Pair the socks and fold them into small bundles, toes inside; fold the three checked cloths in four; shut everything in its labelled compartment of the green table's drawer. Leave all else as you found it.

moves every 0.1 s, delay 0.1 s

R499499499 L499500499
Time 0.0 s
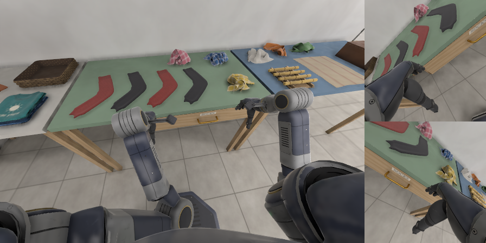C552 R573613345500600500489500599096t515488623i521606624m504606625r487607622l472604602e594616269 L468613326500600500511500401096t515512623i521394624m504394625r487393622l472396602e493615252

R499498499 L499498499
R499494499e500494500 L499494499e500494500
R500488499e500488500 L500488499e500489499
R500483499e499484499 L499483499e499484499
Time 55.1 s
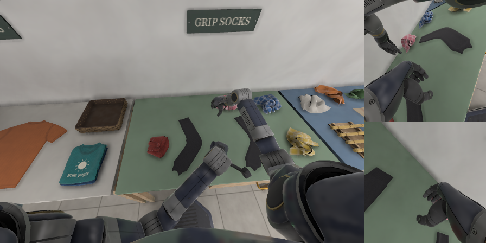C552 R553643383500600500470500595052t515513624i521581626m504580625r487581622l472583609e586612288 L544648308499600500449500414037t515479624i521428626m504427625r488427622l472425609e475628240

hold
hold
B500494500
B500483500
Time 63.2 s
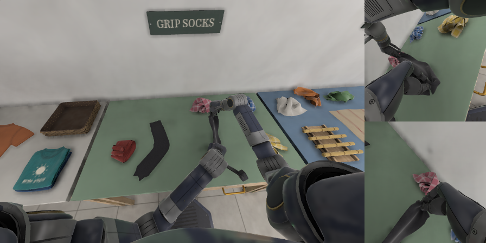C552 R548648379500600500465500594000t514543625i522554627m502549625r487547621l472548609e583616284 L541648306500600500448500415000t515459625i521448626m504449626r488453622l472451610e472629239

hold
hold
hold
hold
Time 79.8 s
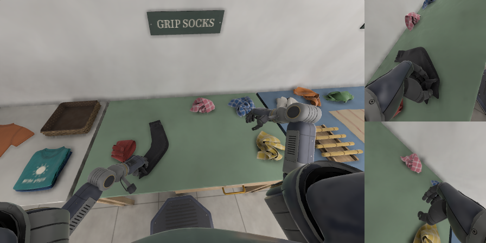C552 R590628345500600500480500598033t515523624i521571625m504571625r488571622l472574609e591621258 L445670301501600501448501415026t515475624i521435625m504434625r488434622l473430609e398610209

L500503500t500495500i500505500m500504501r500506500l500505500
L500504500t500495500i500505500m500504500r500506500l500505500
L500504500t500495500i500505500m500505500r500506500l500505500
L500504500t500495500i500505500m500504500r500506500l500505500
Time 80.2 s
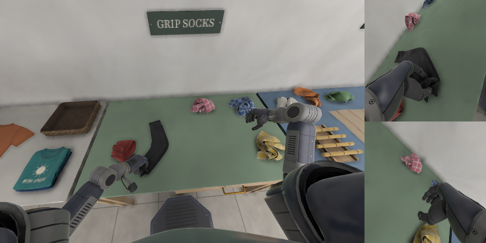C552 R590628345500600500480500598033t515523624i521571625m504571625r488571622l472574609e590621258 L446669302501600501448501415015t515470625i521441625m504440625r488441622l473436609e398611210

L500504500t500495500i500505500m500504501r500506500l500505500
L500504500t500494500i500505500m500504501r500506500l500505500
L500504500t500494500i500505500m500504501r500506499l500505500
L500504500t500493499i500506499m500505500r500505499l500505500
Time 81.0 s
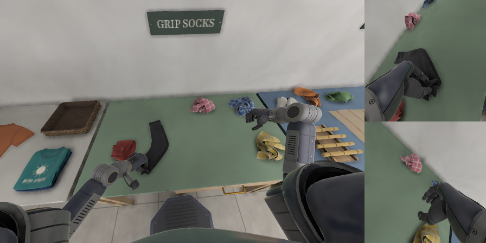C552 R590628345500600500480500598033t515523624i521571625m504571625r488571622l472574609e591621258 L447669304500600501448501415004t515469626i521450626m504450626r487453621l472449609e399613213

L499504498t503468488i498513494m501505496
Lt505460482i498518491m501507495
hold
L498501499
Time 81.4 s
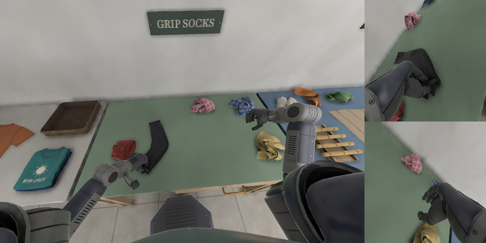C552 R590628345500600500480500598033t515523624i521571625m504571625r488571622l472574609e591621258 L447669304500600501448500415000t514465625i520449625m504449625r487453621l472451609e399613213

L499499499
L500494499
L501489500
R500499499 L501487501
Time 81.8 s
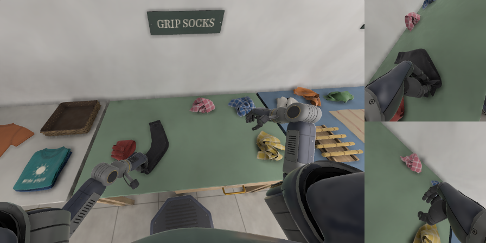C552 R590628345500600500480500598033t515523624i521571625m504571625r488571622l472574609e591621258 L447668304500600500448500415000t516463625i522448626m504450625r487453621l472451609e400613213

L502487503
L503488505
L504488506
L504488507
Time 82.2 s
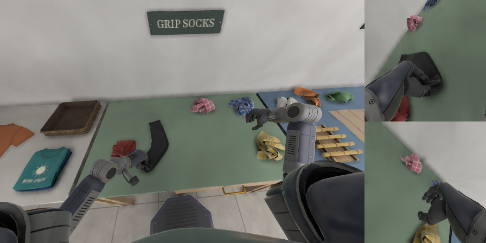C552 R590628345500600500480500598033t515523624i521571625m504571625r488571622l472574609e591621258 L449662306500600500448500415000t516462625i522448626m504450625r487453621l472451609e400614215

L505489507
L505491507
L504494505e500504510
L502496503e499501507
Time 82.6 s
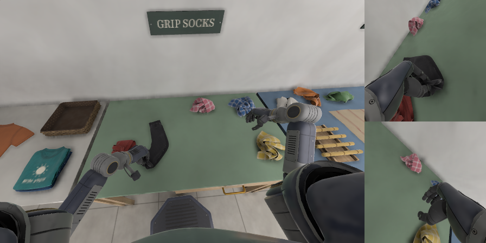C552 R590628345500600500480500598033t515523624i521571625m504571625r488571622l472574609e591621258 L451658310500600500448500415000t516462625i522448626m504450625r487453621l472451609e402617219

Le500501503
hold
hold
hold
L500500499
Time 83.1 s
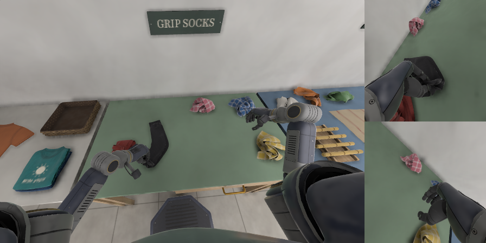C552 R590628345500600500480500598033t515523624i521571625m504571625r488571622l472574609e591621258 L451657310500600500448500415000t516462625i522448626m504450625r487453621l472451609e402618220

hold
L499500500
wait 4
Le504502498
Le516509495
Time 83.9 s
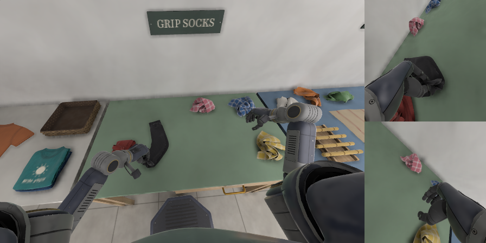C552 R590628345500600500480500598033t515523624i521571625m504571625r488571622l472574609e591621258 L451657310500600500448500415000t516462625i522448626m504450625r487453621l472451609e402618221

Le526514493
L500500498e529515493
Le529514495
Le528513497
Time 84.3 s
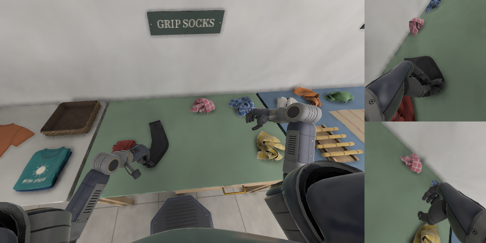C552 R590628345500600500480500598033t515523624i521571625m504571625r488571622l472574609e591621258 L451658310500600500448500415000t516462625i522448626m504450625r487453621l472451609e411623218

Le527511499
L502498503
L504495508500498500500
L507494513500495500500
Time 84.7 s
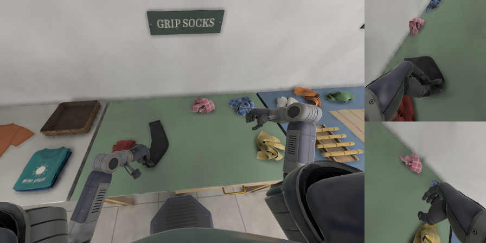C552 R590628345500600500480500598033t515523624i521571625m504571625r488571622l472574609e591621258 L451657311500600500448500415000t516462625i522448626m504450625r487453621l472451609e422627217

L510493517500493500500
L511494520500493500500
L511495521500493500500
L510498522500492500500
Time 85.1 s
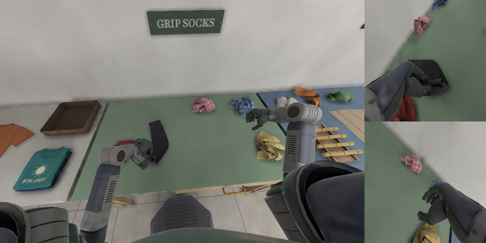C552 R590628345500600500480500598033t515523624i521571625m504571625r488571622l472574609e591621258 L455655318500600500456500410000t516462625i522448626m504450625r487453621l472451609e432632225

L509501522500492500500
L508504522500493500500
L507507523501493500500
L506510522501493500500
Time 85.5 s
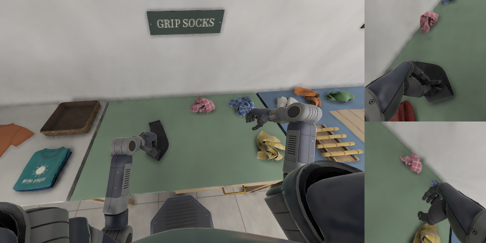C552 R590628345500600500480500598033t515523624i521571625m504571625r488571622l472574609e591621258 L460655328500600499466499406000t516462625i522448626m504450625r487453621l472451609e447634234

L505512520500494501500
L503514518500495501500
L503516516501496500500
L502515512
